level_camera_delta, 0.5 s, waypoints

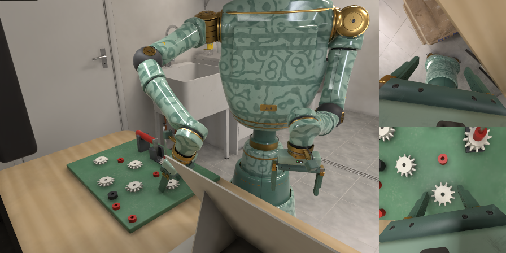R -79 504 731, -35 90 26, 61 0 80, 70. L 297 507 682, 0 100 0, -97 0 23, 110. Camera 538, -1 40 92, 100 4 0

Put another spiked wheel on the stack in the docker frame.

R500501501500500500482 L500500500
